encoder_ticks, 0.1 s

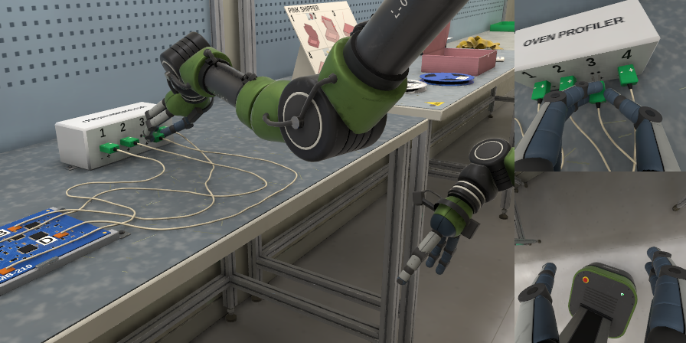R joints -8 -7 89 58 -83 65, 432 -37 682, 21 34 -92, 33 -91 -26, 126, tips 0 -75 146, 12 74 147, -12 74 147. L joints 8 35 67 30 -61 68, 834 312 912, 68 34 -65, 24 -94 -24, 9, tips 0 14 144, 12 -5 142, -12 -21 147. Torso joints 585. Camera -178 629 1190, 83 -44 -33, -48 -88 -3
1960,1974,3064,2708,1108,2790,126,0,-75,146,12,74,147,-12,74,147,2139,2443,2815,2386,1348,2825,9,0,14,144,12,-5,142,-12,-21,147,585

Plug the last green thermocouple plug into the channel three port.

1960,1974,3064,2708,1108,2790,126,0,-75,146,12,74,147,-12,74,147,2141,2456,2793,2390,1355,2819,0,0,4,140,12,-3,142,-12,-4,141,585
